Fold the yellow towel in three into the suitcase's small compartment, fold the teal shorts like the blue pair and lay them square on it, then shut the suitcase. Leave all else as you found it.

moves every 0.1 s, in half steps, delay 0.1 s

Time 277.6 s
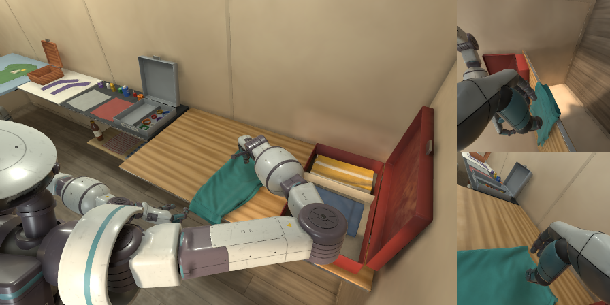C542 R506713482499597525486476596043t521526653i530590655m506590654e549647337 L429731418544554572413505549044t521474653i530410655m506410655e277694432

R448508487510516502500 L471500512489484475500t500501500i500499500
R448508487510516502500 L469500514487484477500t500501500e443546436
R448508487508518500500 L471500512487484477500t500502500i500498500m500499500
R450508489508518500500i500501500 L471502512487482477500i500499500
R448508487508518500500 L471502512487482477500i500499499m500499499
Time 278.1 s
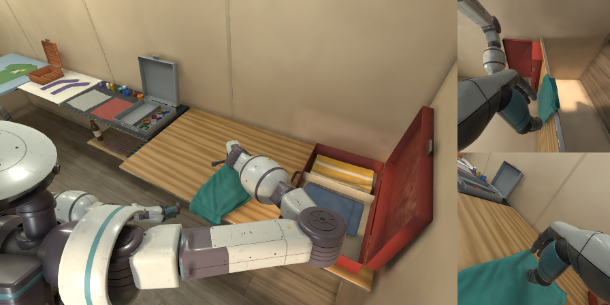C542 R492715478502595532502468595043t521526653i530590655m506590654e548650338 L421731421544554572410530533048t521476653i530408655m506408655e262708413

R448510484511516501500t500499500m500501500 L471502512489484478500
R450510477514508501500 L474502510489484478500t500501500i500499500m500499500
R455512468515502502500 L478506509489482478500t500502500i499498500m500498500
R457512461515498502500e501504486 L481506506490482477500e483544424
R458514459515498502500i500501500 L483506507490484477500e484540425
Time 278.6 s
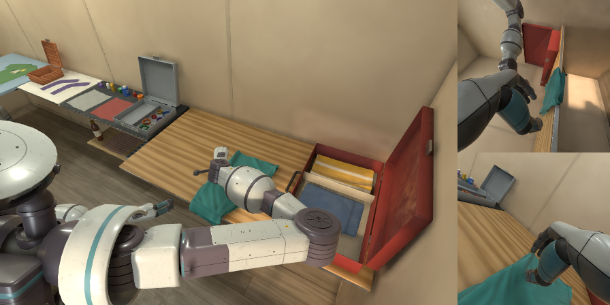C542 R477717471503589545511455589045t521525653i530591655m506591655e548654338 L414732424544553573416553512051t521478653i530406654m506406654e253718393

R458514462517498504500 L481506509487484477500m500499500e489540424
R455516462517498504500t500499500m500501500 L480508507487484477500t500502500i500499500m500499500e492540424
R455514462518498502500 L481508506489484478500e494538425
R457516461517498501500 L481508506489482478500i500498500m500499500e500536425
R457516461515498502500 L481506506489482478500
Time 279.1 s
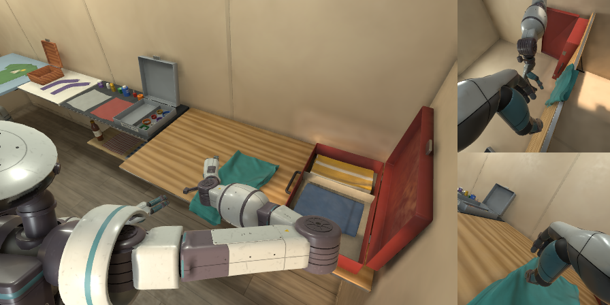C542 R465720461500580559511441580047t521525653i530592655m506592655e548658335 L408734426544553572429570492055t521480653i529405654m506405654e251728374

R455516462517498504500t501499500i500501500 L483506507489484478500t501501500m500499500
R457516464518498502500 L481506509489484478500m500499500
R457516464517498501500m500501500 L480506507489482478500t500502500i500499500m500498500
R457516464515498502500t500499500 L481506506489482478500m500499500
R455514462515498502500 L481506506489482478500i500498500m500499500e512520447
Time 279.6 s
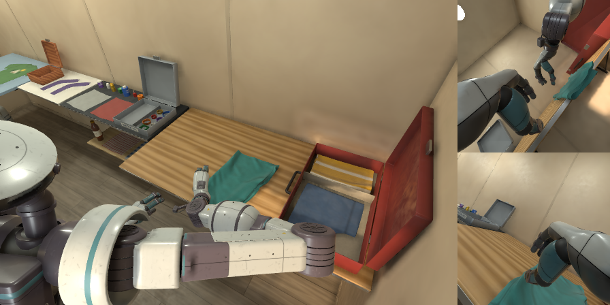C542 R453724450496570572512429570048t522524653i530593655m506593655e546666337 L403735427544552573447581474058t521481653i529403654m506403654e253735356

R458514462517498504500 L481506506489484478500t500501500
R458518462517496504500t500498500i500501500m500501500e488536513 L483506507489484478500t500502500m500498500
R460528455515492502500t500496500i500503500m500503500e493530507 L484508506489482478500i500499500
R465534448514486504500t500499500i500501500m500501500 L487506504489482478500
R468540443511484506500t500497500i500504500m500504500 L490504501489484478500t500502500i500497500m500498500
